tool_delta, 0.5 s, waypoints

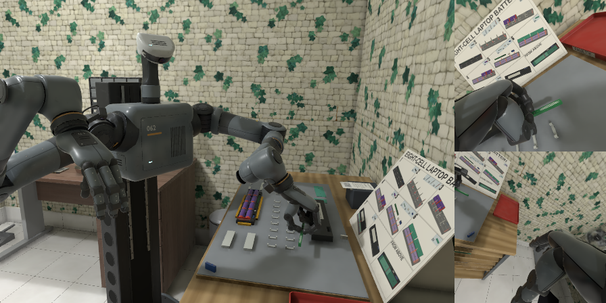R -239 224 557, 0 100 -1, 78 0 -62, 96, tips 17 -13 122, 29 106 123, 6 107 125, -18 107 121. L 216 406 787, 1 100 0, -99 1 12, 0, tips 17 -36 108, 24 -53 110, 6 -45 64, -13 -42 57. Base. Camera 461, 0 22 98, 100 -2 0

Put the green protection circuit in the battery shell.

R501500500500501499500t500500500i500500500m500500500r500500500 L448523483505504560500t502488494i499512492m500500500r500500500 B500500500
